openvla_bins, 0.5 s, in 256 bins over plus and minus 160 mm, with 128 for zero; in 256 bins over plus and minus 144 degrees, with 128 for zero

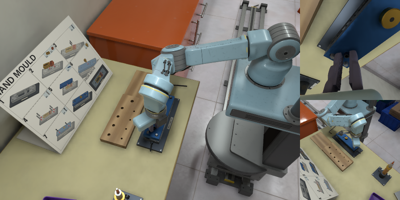R 19 90 838, 1 62 78, 82 -45 35, 13. Camera 1520, -1 -62 -79

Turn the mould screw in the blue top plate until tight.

127 129 127 128 129 129 1
